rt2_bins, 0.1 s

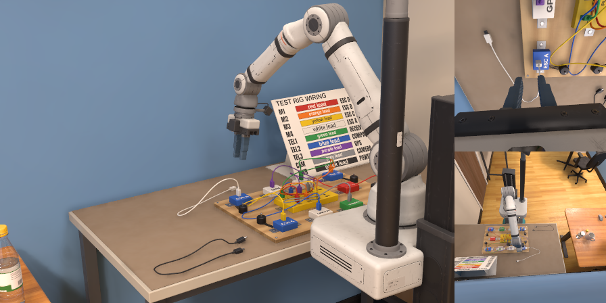R 592 169 981, -3 17 -99, -99 -13 0, 24. Base. Camera -1082 1056 1576, 85 -43 -29, -46 -89 -3

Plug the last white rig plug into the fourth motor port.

0 140 130 130 107 125 130 200 128 128 128
